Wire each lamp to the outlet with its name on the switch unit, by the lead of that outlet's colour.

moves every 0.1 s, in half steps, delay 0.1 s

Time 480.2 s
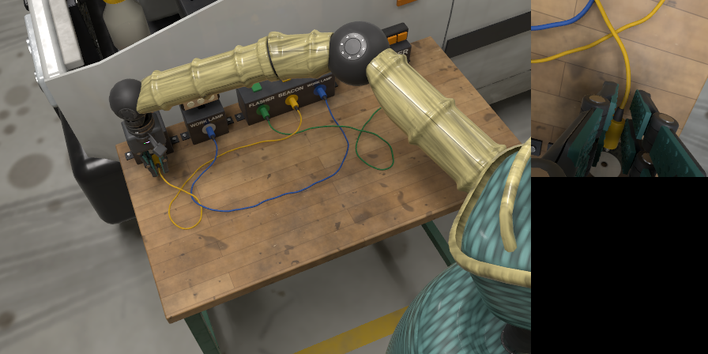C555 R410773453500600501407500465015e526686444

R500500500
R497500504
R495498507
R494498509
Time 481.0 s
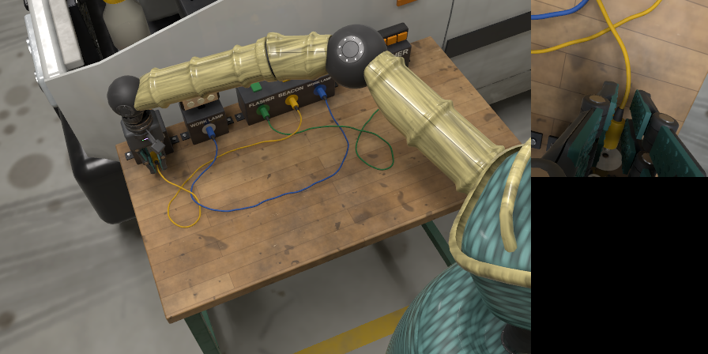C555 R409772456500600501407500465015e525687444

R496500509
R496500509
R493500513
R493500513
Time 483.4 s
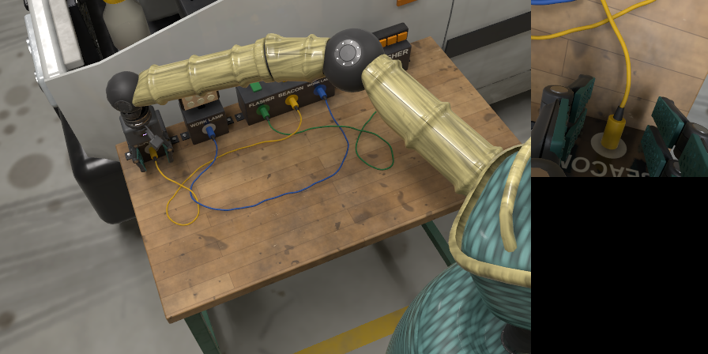C555 R408772459499600502407500464061e524689443

hold
R501488494
R503468486
R502446470501500504500
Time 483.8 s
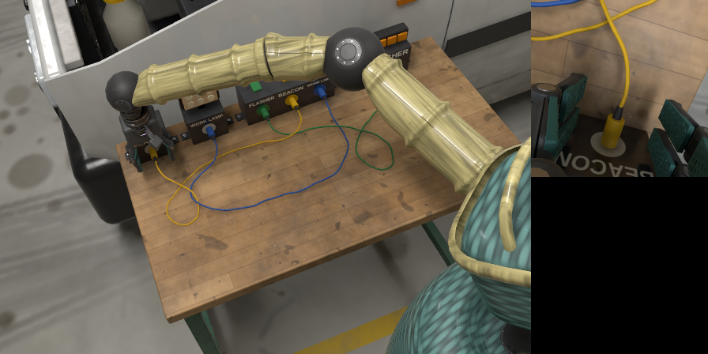C555 R408771458499600502407500465070e524689443

R498432447504500511500
R492430431506500521500
R490436425510498534500
R487446428512498543500e557420502
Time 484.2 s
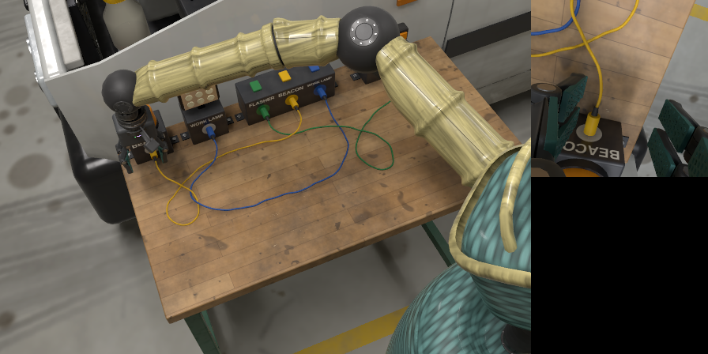C555 R406757446487599506407490464070e530677443

R486452432512500545500e550420493
R484456434510500543500
R484462434509498538500
R485468438508498532500
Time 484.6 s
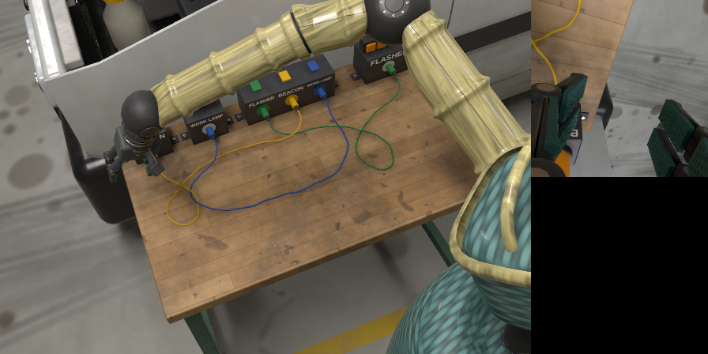C555 R403747431456589516415465461070e540660442

R486470443505500525500
R489474449503500517500
R491478460502500509500
R493486474
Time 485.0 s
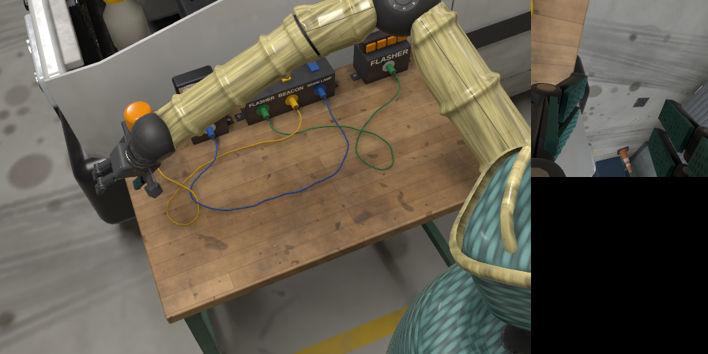C555 R400740419442579519422453459070e541649435

hold
R498500498
hold
hold
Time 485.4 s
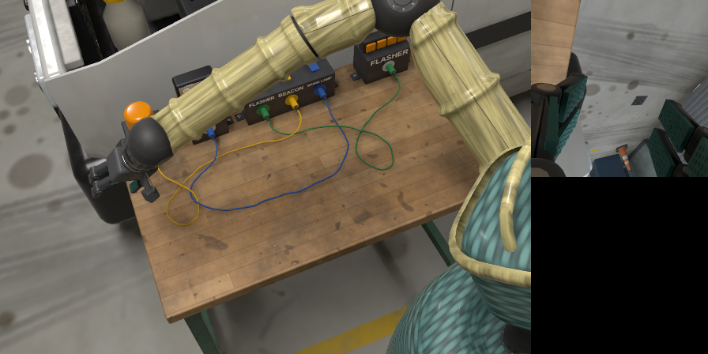C555 R400739417442579520422453459070e540648432

hold
hold
hold
hold
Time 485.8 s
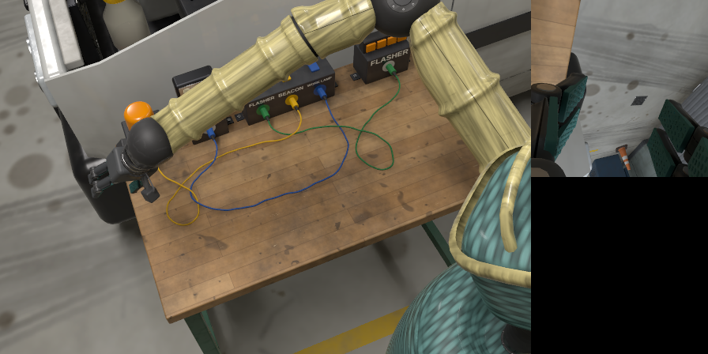C555 R400739417442579519422453459070e540648432

hold
hold
hold
hold
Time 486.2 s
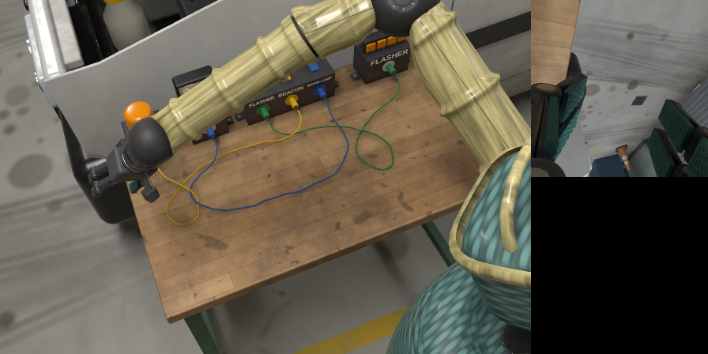C555 R400739417442579519422453459070e540648432

done
